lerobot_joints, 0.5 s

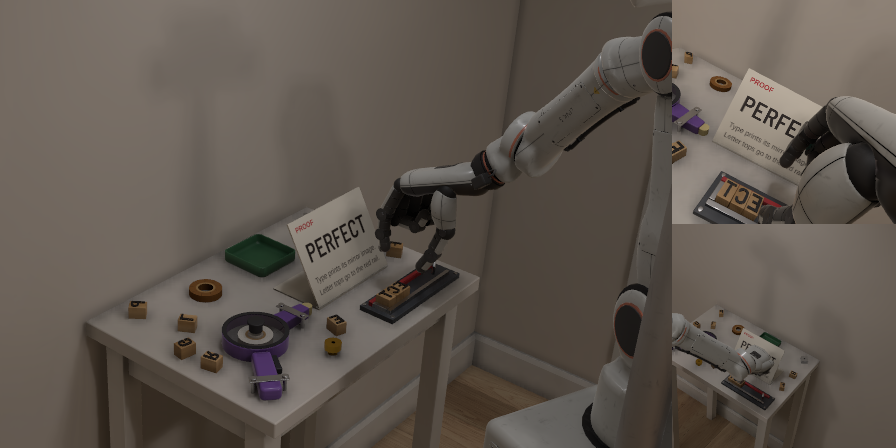R joints 10 5 129 66 38 -102, 571 70 88, 5 24 -97, 91 40 15, 33, tips 22 28 177, 22 105 178, 9 61 99, -14 58 87, -30 55 79. Torso joints 418. Camera -776 1041 993, 76 -47 -46, -50 -87 6
{"j1.pos": 9.6, "j2.pos": 5.2, "j3.pos": 129.2, "j4.pos": 65.7, "j5.pos": 38.1, "j6.pos": -102.1, "grip.pos": 24, "thumb_x.pos": 21.6, "thumb_y.pos": 28.4, "thumb_z.pos": 176.8, "index_x.pos": 21.5, "index_y.pos": 104.8, "index_z.pos": 178.1, "middle_x.pos": 9.1, "middle_y.pos": 61.0, "middle_z.pos": 98.6, "ring_x.pos": -14.1, "ring_y.pos": 58.1, "ring_z.pos": 86.7, "little_x.pos": -30.5, "little_y.pos": 55.2, "little_z.pos": 79.2, "t1.pos": 418.3}

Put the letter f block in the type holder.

{"j1.pos": 10.9, "j2.pos": 5.4, "j3.pos": 114.8, "j4.pos": 51.5, "j5.pos": 41.1, "j6.pos": -108.6, "grip.pos": 26, "thumb_x.pos": 21.7, "thumb_y.pos": 27.6, "thumb_z.pos": 176.9, "index_x.pos": 21.5, "index_y.pos": 105.4, "index_z.pos": 178.1, "middle_x.pos": 8.9, "middle_y.pos": 62.1, "middle_z.pos": 104.7, "ring_x.pos": -14.0, "ring_y.pos": 56.0, "ring_z.pos": 92.6, "little_x.pos": -30.2, "little_y.pos": 55.6, "little_z.pos": 84.1, "t1.pos": 418.2}
